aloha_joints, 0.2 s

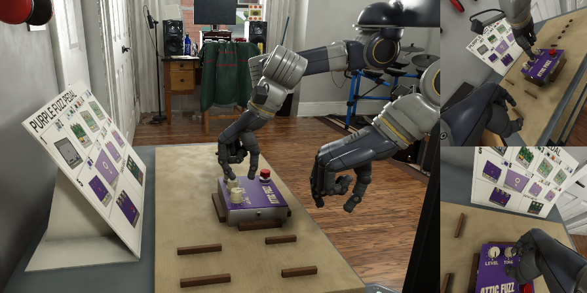R joints 4 79 -80 81 51 -101 103, 507 33 102, -13 16 -98, 84 -50 -20, 14, tips 15 26 124, 16 67 125, 6 43 74, -10 40 66, -21 39 59. L joints 83 68 -81 128 67 -73 16, 397 226 131, 3 -1 -100, -91 42 -3, 16, tips 15 -25 124, 15 -69 126, 6 -43 74, -10 -40 66, -21 -39 59. Torso joints 481. Base. Camera 669 680 405, -17 -93 -34, -99 17 1
[1.444, 1.189, -1.405, 2.236, 1.165, -1.280, 0.285, 0.17, 0.015, -0.025, 0.124, 0.015, -0.069, 0.126, 0.006, -0.043, 0.074, -0.010, -0.040, 0.066, -0.021, -0.039, 0.059, 0.067, 1.381, -1.398, 1.410, 0.896, -1.756, 1.804, 0.15, 0.015, 0.026, 0.124, 0.016, 0.067, 0.125, 0.006, 0.043, 0.074, -0.010, 0.040, 0.066, -0.021, 0.039, 0.059, 0.481, 0.000, 0.000, 0.000]

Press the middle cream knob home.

[1.441, 1.189, -1.405, 2.232, 1.167, -1.279, 0.284, 0.17, 0.015, -0.025, 0.124, 0.015, -0.069, 0.125, 0.006, -0.044, 0.073, -0.010, -0.041, 0.066, -0.021, -0.039, 0.059, 0.069, 1.362, -1.406, 1.405, 0.891, -1.740, 1.804, 0.16, 0.015, 0.026, 0.124, 0.015, 0.068, 0.125, 0.006, 0.043, 0.074, -0.010, 0.040, 0.066, -0.021, 0.039, 0.059, 0.481, 0.000, 0.000, 0.000]
